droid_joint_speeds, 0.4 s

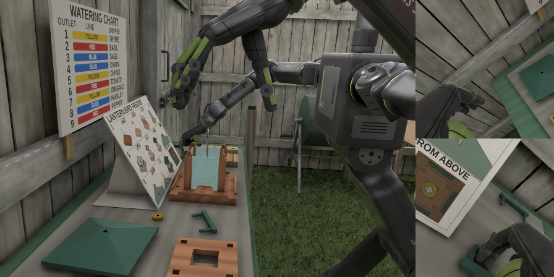R joints 90 56 -122 95 44 -38 74, 541 -322 847, 0 0 -100, 100 -8 0, 28, tips 15 25 125, 24 68 125, 6 69 125, -10 41 66, -21 39 60. L joints 50 89 -10 90 90 -93 0, 389 544 1209, 0 0 -100, -100 0 0, 96, tips 15 12 123, 21 -106 124, 4 -106 125, -13 -107 122, -28 -104 102. Torso joints 449. Base. Camera 382 971 1271, 7 -96 -26, -100 -8 4

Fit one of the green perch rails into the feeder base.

[0.00, 0.00, 0.00, 0.00, 0.00, 0.00, 0.00, 0.84, -0.001, 0.018, 0.000, 0.000, -0.012, 0.000, 0.000, -0.016, 0.000, 0.000, 0.000, 0.000, 0.000, 0.000, 0.000, 0.00, 0.00, 0.00, 0.00, 0.00, 0.00, 0.00, 0.00, 0.000, 0.000, 0.000, 0.000, 0.000, 0.000, 0.000, 0.000, 0.000, 0.000, 0.000, 0.000, 0.000, 0.000, 0.000, 0.000, 0.000, 0.000, 0.000]
